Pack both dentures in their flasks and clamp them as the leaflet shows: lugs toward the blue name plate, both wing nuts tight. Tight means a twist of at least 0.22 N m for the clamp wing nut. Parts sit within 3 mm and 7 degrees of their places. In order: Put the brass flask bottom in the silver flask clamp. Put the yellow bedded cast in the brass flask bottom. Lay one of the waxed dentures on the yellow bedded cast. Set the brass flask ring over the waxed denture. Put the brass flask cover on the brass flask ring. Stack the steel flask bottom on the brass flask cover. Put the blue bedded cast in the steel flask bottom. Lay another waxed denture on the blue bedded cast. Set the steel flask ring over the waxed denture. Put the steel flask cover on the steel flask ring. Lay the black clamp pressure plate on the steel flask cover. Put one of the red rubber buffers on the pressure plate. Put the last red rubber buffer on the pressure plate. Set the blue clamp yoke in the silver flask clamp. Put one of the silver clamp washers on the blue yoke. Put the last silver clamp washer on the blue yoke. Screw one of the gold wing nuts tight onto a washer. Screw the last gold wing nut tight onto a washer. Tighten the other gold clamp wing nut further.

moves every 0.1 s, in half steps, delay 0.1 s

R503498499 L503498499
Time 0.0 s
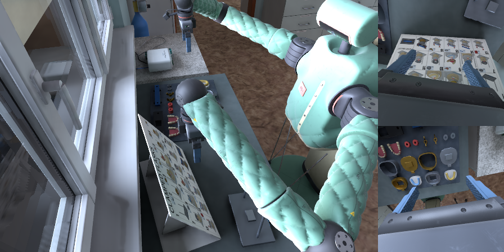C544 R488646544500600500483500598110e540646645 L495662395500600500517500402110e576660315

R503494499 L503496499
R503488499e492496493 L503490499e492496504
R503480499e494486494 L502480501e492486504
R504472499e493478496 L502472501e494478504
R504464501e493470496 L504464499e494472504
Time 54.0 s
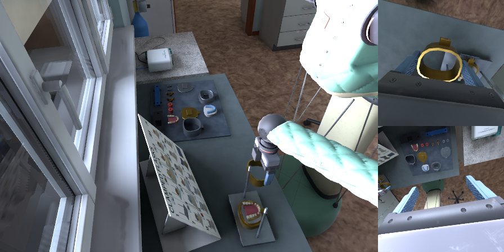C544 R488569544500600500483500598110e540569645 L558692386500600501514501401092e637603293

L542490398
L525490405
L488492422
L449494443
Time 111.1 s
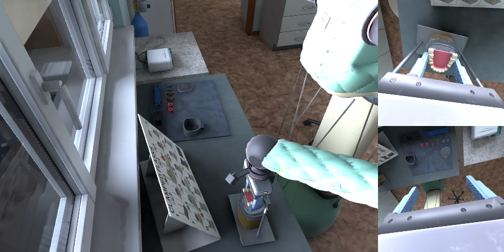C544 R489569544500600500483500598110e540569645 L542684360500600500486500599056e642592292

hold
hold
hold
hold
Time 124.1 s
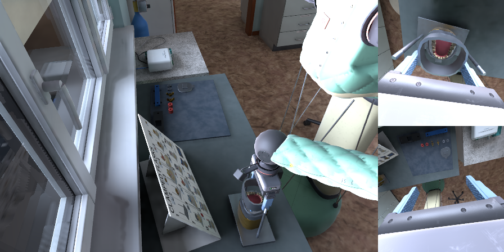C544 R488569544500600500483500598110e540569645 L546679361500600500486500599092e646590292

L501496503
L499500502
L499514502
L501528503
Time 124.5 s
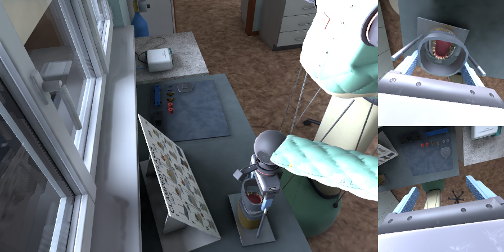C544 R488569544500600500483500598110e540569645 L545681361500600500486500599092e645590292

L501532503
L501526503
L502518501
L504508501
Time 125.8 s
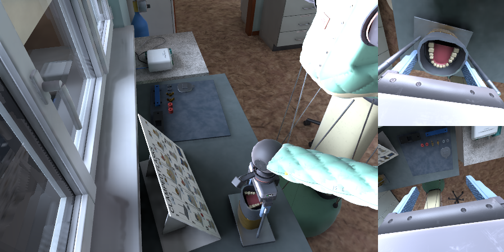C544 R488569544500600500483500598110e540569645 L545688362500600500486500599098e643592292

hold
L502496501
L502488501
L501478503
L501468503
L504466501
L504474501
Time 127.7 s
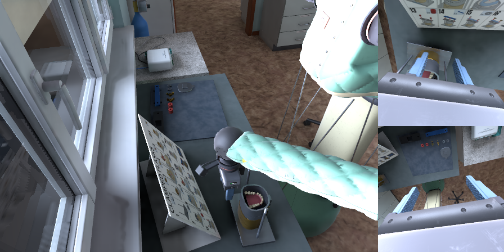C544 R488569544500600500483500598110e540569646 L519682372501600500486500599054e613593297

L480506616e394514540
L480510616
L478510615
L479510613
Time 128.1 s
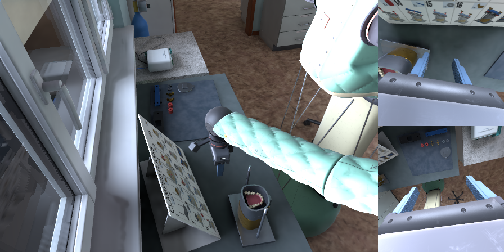C544 R488569544500600500483500598110e540569645 L514684396500600500486500599054e592596306

L480508616
L482508612e400520566
L481508614e397518575
L482508612e405520576
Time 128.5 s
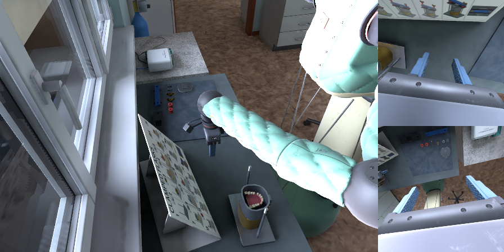C544 R488569544500600500483500598110e540569646 L510686417500600500486500599054e577599315

L483508613e410526580
L482508612e413524585
L482510610
L482508612
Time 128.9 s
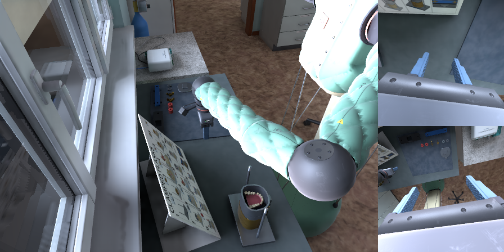C544 R488569545500600500483500598110e540569646 L505689444500600500486500599054e555604335

L482508610500502500500
L479508613
L480508611e435522601
L482510612e440522602
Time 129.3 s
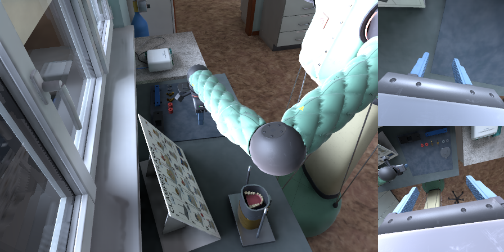C544 R488569545500600500483500598110e540569645 L500691467501600500487501599054e540609354

L482510612e445524606
L482510612e449522607
L481508614501500503500
L482506612
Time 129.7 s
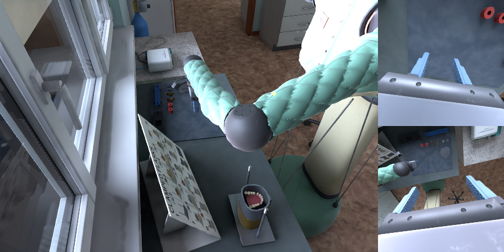C544 R488569545500600500483500598110e540569645 L495694490501600500487500599054e530612375

L482506612
L480508609
L482508612e475520618
L482508610e479516620
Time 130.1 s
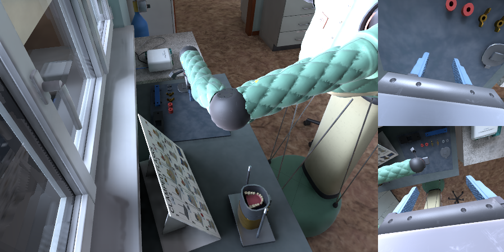C544 R488569545500600500483500598110e539568645 L491696514500600500487500599054e523616398

L480508609e485516621
L480508611e491518621
L480508609
L483514606
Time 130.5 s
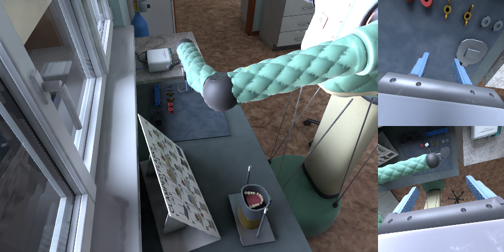C544 R488569545500600500483500598110e539568645 L486698538501600500487500599054e521618421

L485522594
L489530566
L493532534
L499522510
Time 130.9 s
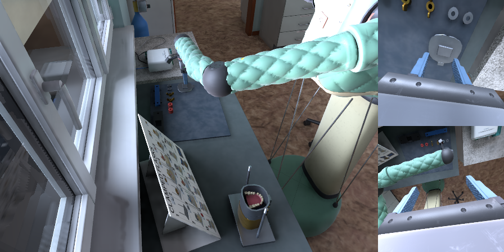C544 R488569545500600500483500598110e539568645 L483703554501600500487500599054e522622436

L502508501
hold
hold
L502496501500502500500
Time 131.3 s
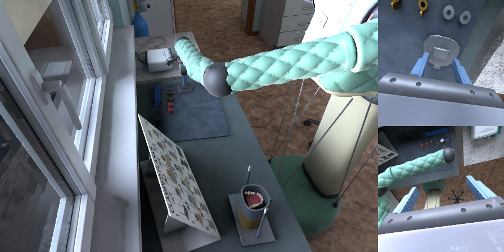C544 R488569544500600500483500598110e539568645 L482706556500600500487500599054e522624438

hold
L501506498
L499522496500502500500e507512517
L500532494500504500500
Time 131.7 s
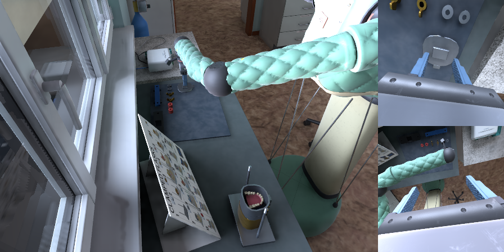C544 R488569545500600500483500598110e539568645 L482708556500600500488500599054e523624439

L501528496
L503520499
L503508499
hold
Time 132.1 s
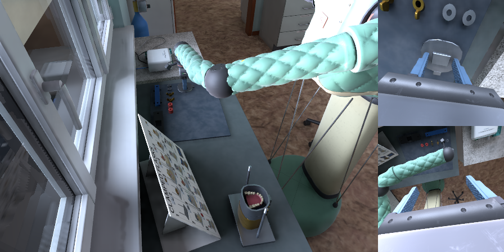C544 R488569545500600500483500598110e539568645 L482713555500600500489500599054e523626439

hold
hold
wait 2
L501494496
hold
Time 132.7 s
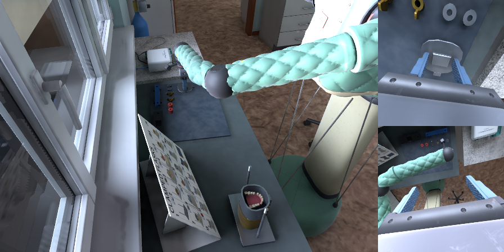C544 R488569545500600500483500598110e539568645 L482713555500600500489500599054e524626439

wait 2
L503498499500500500460
L503498499500500500460
L503496499500500500460
L503496499500500500460
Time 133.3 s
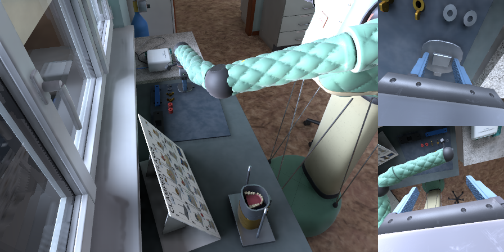C544 R488569545500600500483500598110e539568645 L482713555500600500489500599042e524626439

L503496497500500500490
L503496499499500502490
L503496499499500502490
hold
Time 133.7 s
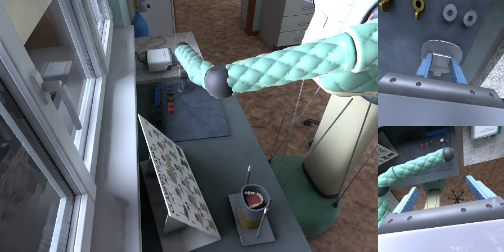C544 R488569545500600500483500598110e539568645 L482713555500600500489500599040e524626439

hold
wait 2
L504468489
L506444475
L510434446
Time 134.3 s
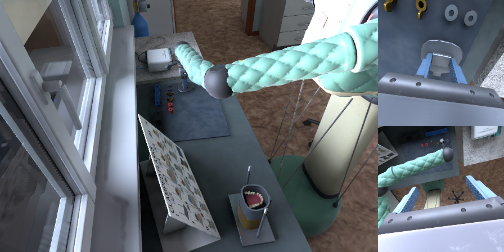C544 R488569545500600500483500598110e539568645 L482709553500600500489500599040e522624436

L517444419e490476423
L519458399e494478405
L520468391501498498500e499484401
L520476384e507492397
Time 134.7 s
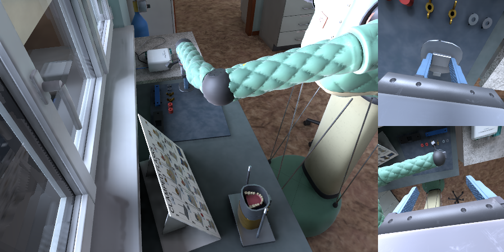C544 R488569544500600500483500598110e539568645 L486701534499600500489500599040e521619415

L521478387e511490398
L522478389e515488399
L522476389e518488401
L521476387e525490401
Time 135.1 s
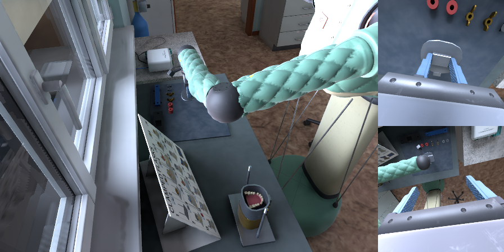C544 R488569545500600500483500598110e539568645 L490697512500600500489500599040e524615393

L521476387500498500500e529488402
L523478387e532486405
L523478387e535486406
L521478387e541484404
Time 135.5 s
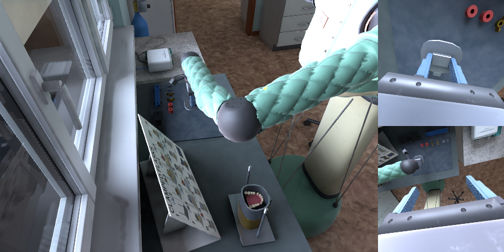C544 R488569545500600500483500598110e540568645 L495694489500600500488500599040e532612371

L521476387e543482409
L519476386e548480408
L521476387e553482410
L521478387e556482413
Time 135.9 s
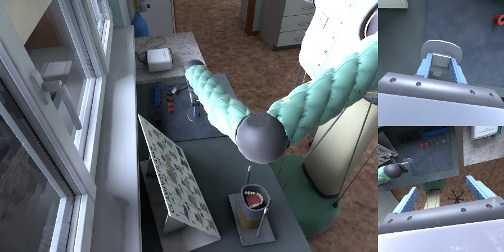C544 R488569545500600500483500598110e540569645 L499690466500600500488500599040e542607350

L523478387500498500500e560480417
L523478387e563478420
L520478389
L521478387
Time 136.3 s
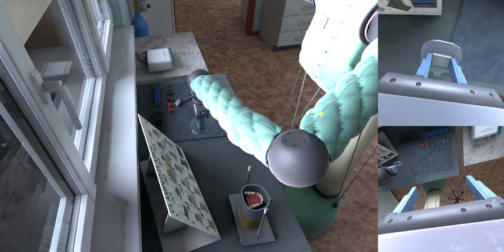C544 R488569545500600500483500598110e540569646 L503687443500600500487500599040e557602332

L523480387
L521478387
L522478389e575476439
L521476387500498500500
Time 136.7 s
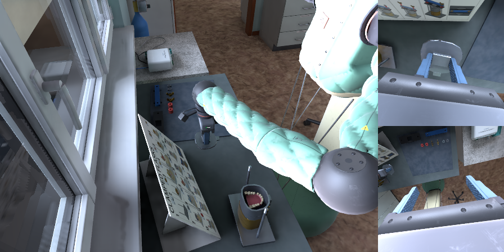C544 R488569545500600500483500598110e540569646 L507684420500600500487500599040e574598317

L520476389
L522478389
L522478389
L522480389e578482461
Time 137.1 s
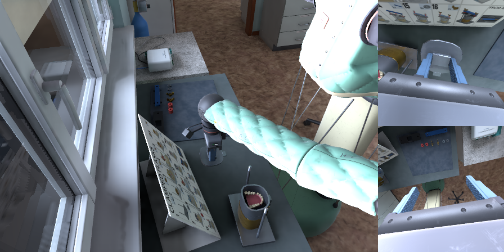C544 R488569544500600500483500598110e540569646 L511680397500600501486499599040e593595305

L521478387e577484467
L521478387e578486469
L524478392e574490474
L531478394e578488475
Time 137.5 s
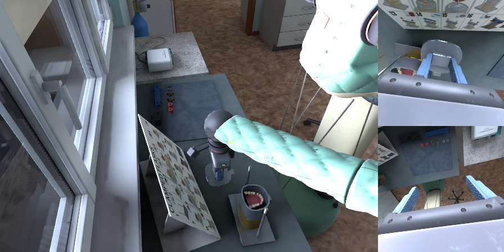C544 R488569544500600500483500598110e540569646 L515677377500600500486499599040e608592299

L544478405e578492480
L568482436e582494481
L590488465e581492485
L596494492
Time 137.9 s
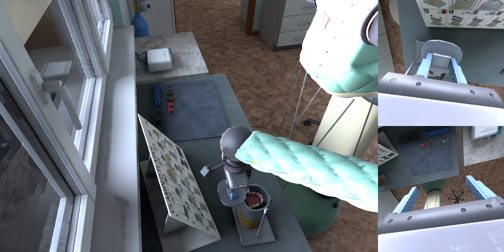C544 R488569544500600500483500598110e540569646 L529675360500600500486499599040e633589293

L587496506
L562510510
L535520508
L511514504
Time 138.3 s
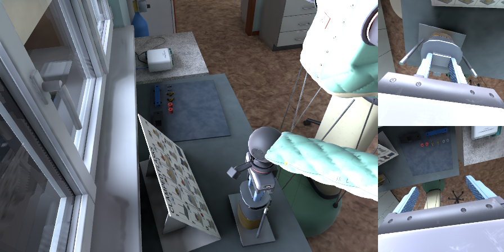C544 R489569544500600500483500598110e540569645 L542677361500600500486500599040e643589292

L505504504
hold
hold
hold
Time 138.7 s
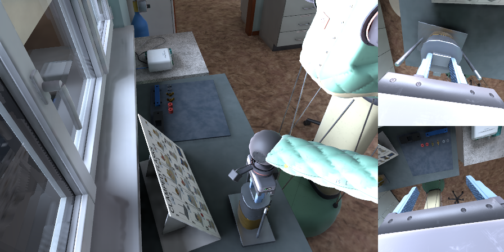C544 R488569544500600500483500598110e540569645 L542678361500600500486500599040e644590292

hold
hold
L500494506
hold
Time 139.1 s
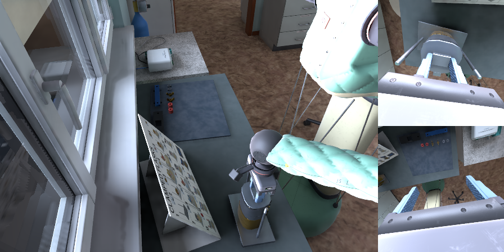C544 R488569544500600500483500598110e540569645 L543678361500600500486500599040e644590292

hold
hold
L502494501499498497500
L503498499499498496500
